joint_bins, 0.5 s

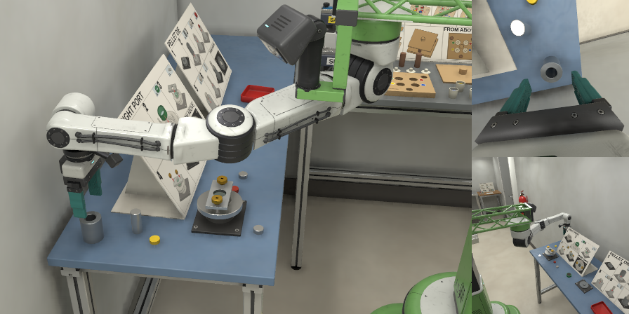R joints -51 82 76 46 -75 -95 7, 919 275 105, 0 0 -100, 0 100 0, 78. Torso joints 403. Base. Camera 386 1272 886, 16 -84 -52, -98 -19 0

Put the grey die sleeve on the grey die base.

128 114 130 123 137 141 132 177 128 128 128 128
